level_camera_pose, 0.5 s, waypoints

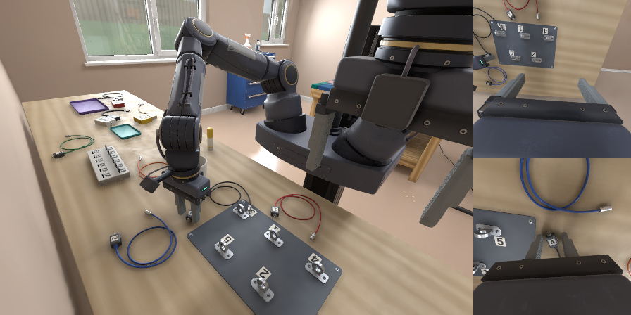R -103 403 393, 0 100 0, -84 0 54, 38. L 149 134 188, 0 100 0, 69 0 -72, 110. Base. Camera 426, 3 51 86, 100 -5 0
R474601348500600500416500554038 L537534297500600500569500428110 B500500500

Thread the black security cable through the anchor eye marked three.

R485589354500600500408500538023
